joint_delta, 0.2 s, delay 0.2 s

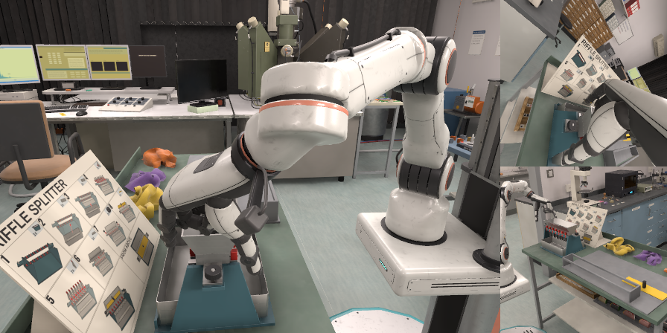R joints -47 32 67 -75 102 40, 606 353 209, -8 -29 -95, 91 -41 5, 89, tips 21 -7 177, 21 143 178, 9 62 105, -14 57 94, -31 55 84. Torso joints 436. Base. Camera 562 785 509, -4 -94 -35, -100 4 1

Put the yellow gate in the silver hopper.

R501500494497508493505t500495499i500502499m500500500r500500499l500500500
